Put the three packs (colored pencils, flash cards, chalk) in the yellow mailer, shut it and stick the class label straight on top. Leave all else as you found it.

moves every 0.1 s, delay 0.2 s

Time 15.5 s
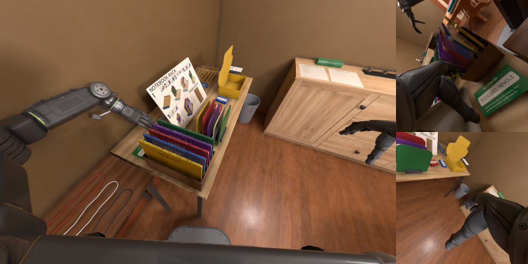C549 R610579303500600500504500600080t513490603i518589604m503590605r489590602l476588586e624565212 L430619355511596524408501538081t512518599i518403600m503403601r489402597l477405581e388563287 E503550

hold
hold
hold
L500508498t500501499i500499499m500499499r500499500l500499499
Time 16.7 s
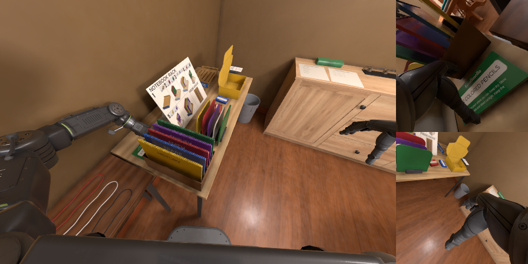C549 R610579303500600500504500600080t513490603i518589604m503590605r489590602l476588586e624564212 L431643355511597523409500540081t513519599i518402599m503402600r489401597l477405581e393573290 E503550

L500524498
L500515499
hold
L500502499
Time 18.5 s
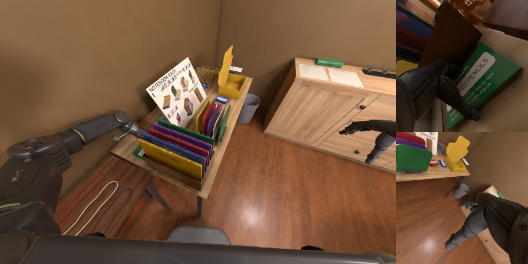C549 R610579303500600500504500600080t513490603i518589604m503590605r489590602l476588586e624564213 L432651355511597523409501541081t513515601i517408603m503408604r490415602l477421590e396578291 E503550

Lt500501500r500499500l500505501
Li501500500m501501501l500504500
Lt500492502i500504501r500497500l499485494
Lt500485504i500508503m501504501
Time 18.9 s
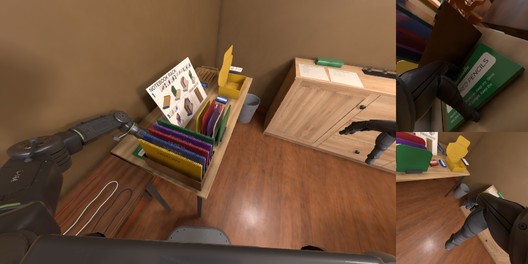C549 R610579303500600500504500600080t513490603i518589604m503590605r489590602l476588586e624564213 L432651355512597523409501541081t513517600i517407602m503408604r489416602l478430593e396578291 E503550

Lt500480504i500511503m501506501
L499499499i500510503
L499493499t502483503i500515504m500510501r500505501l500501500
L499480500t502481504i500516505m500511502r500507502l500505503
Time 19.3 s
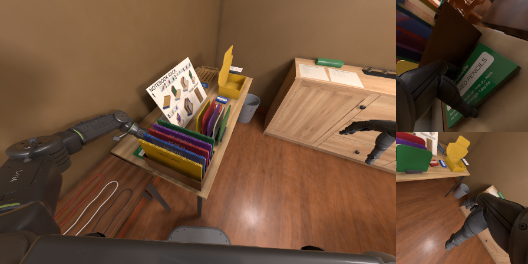C549 R610579303500600500504500600080t513490603i518589604m503590605r489590602l476588586e624564213 L431651355511597524408500540081t511508603i517409603m503410604r489411601l477414587e396577291 E503550

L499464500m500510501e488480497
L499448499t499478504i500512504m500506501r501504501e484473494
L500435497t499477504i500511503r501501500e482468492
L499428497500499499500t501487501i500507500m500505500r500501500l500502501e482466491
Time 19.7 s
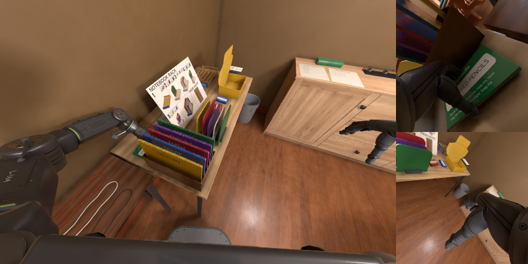C549 R610579303500600500504500600080t513490603i518589604m503590605r489590602l476588586e624564212 L431644355510597524408500540078t513506605i517415606m503415605r489415603l476419589e393572289 E503550

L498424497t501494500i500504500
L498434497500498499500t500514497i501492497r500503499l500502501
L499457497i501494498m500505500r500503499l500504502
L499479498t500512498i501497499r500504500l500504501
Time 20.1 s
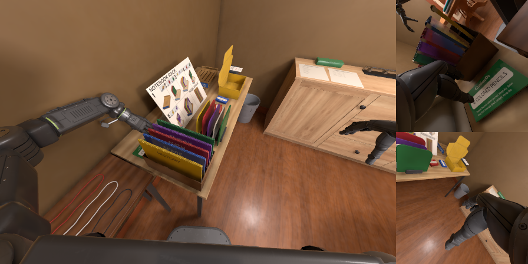C549 R610579303500600500504500600080t513490603i518589604m503590605r489590602l476588586e624564212 L431619354510596524408500539052t513488607i517425607m503422606r490418603l476421590e387561286 E503550

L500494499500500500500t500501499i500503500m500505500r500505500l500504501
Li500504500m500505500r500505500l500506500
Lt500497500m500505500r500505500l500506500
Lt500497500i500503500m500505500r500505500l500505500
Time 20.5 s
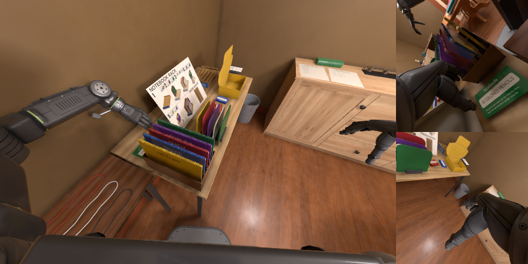C549 R610579303500600500504500600080t513490603i518589604m503590605r489590602l476588586e624564212 L431614354510596524408500538061t513499605i518423606m503428606r490423602l476426592e386560285 E503550

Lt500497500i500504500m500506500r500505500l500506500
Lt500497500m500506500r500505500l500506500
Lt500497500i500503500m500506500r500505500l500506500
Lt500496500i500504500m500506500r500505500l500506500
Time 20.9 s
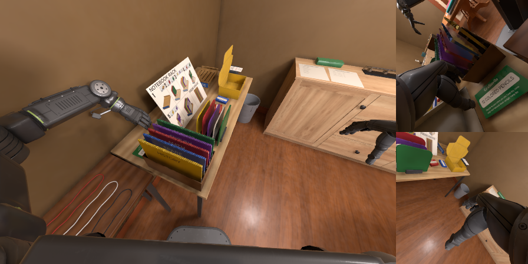C549 R610579303500600500504500600080t513490603i518589604m503590605r489590602l476588586e624564212 L431614354510596525408500539052t513495605i518427606m503435606r490429602l477434592e386560285 E503550

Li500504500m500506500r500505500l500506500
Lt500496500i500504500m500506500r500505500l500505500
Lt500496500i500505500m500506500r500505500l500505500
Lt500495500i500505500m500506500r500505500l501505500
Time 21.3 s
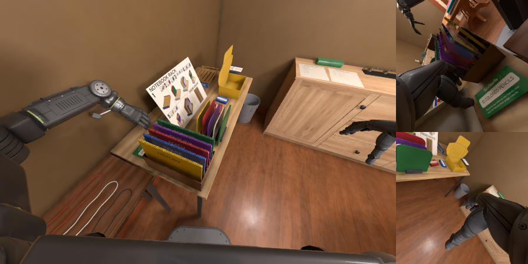C549 R610579303500600500504500600080t513490603i518589604m503590605r489590602l476588586e624564212 L431614354510596525408500539042t513491605i518432606m503442606r490435602l476442592e386560285 E503550

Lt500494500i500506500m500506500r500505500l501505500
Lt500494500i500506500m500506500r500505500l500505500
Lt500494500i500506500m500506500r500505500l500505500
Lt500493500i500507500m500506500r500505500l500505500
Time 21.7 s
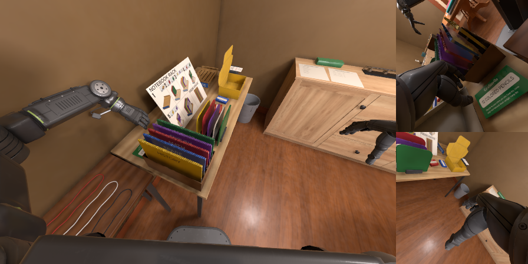C549 R610579303500600500504500600080t513490603i518589604m503590605r489590602l476588586e624564212 L431614354510596525408500539029t513485605i518438606m503450606r490442602l477448592e386560285 E503550

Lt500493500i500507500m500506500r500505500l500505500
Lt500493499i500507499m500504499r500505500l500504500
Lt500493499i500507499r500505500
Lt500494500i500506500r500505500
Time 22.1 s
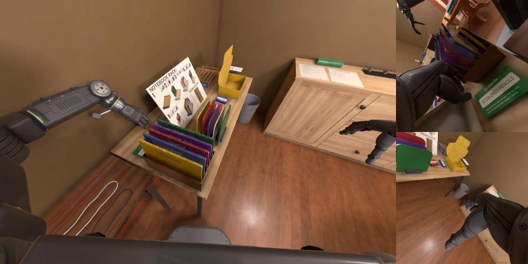C549 R610579303500600500504500600080t513490603i518589604m503590605r489590602l476588586e624564212 L431614354510596525408500539013t513477605i518447606m503457606r490448602l477454592e386560285 E503550

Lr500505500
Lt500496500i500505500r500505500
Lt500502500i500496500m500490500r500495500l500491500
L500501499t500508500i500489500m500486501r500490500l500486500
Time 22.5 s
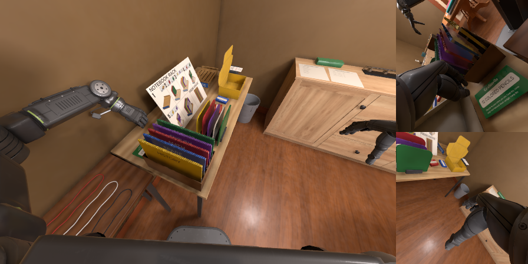C549 R610579303500600500504500600080t513490603i518589604m503590605r489590602l476588586e624564212 L431614354510596525408500539001t513470605i518454606m503459605r490455602l477456592e386560285 E503550

L500504499t500514500i500483500m500484500r500485500l501486500
L500507499499500500500t500517500i500482500m500485500r500485500l499485501
L499509499t500518500i500482500m500484500r500484500l500481500
L500512499t500518500i500483500m500480500r500481500l499481498
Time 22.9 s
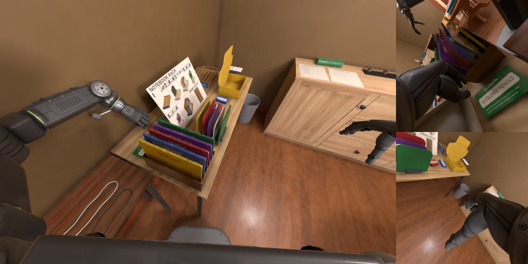C549 R610579303500600500504500600080t513490603i518589604m503590605r489590602l476588586e624564212 L431615354510596525408500539025t513480605i518441606m503443605r490443602l477442592e386560285 E503550

L500514499499500501500t500518500i500483500m500480500r500484500l501485495
L500516500499500501500t500517498i500483498m500480499r500480499l500487493
L500518500t500517494i500484494m500482496r500480496l500487493
L500520500498500501500t500513494i500488494m500486495r500484495l499485491
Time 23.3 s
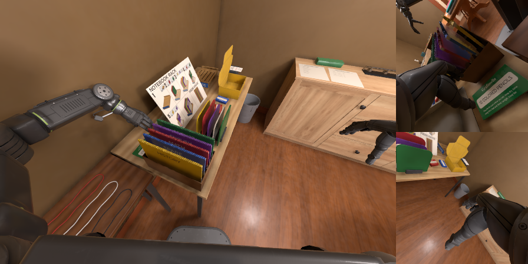C549 R610579303500600500504500600080t513490603i518589604m503590605r489590602l476588586e624564212 L431620354510597523408500539078t513506605i518415605m503416605r490417603l477419589e387562286 E503550

L500521499i500490495
L500521499498500501500t500504498r500497498l500495496
L500521499
L500520500499500501500l500498498
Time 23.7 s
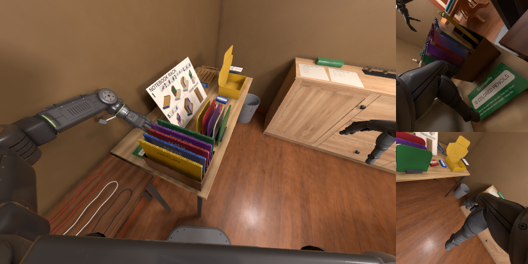C549 R610579303500600500504500600080t513490603i518589604m503590605r489590602l476588586e624564212 L431626354509597521408500539081t513518599i518405601m503402601r489402598l476406581e389565288 E503550

L500521500499500501500i500497498
L500520500498500501500
L500521499l499497498e509507508
L500520500
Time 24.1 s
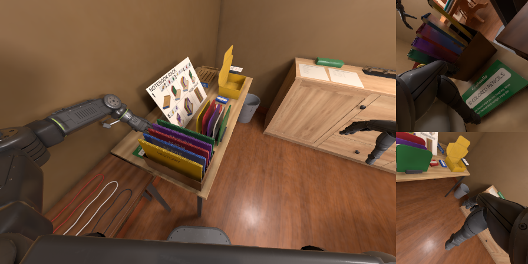C549 R610579303500600500504500600080t513490603i518589604m503590605r489590602l476588586e624564212 L431632354508598520408500539081t513519599i518403601m503402601r489402598l477406582e391568289 E503550

L499519500499500501500
L500517499
L500515499499500501500
L500513499l500501500
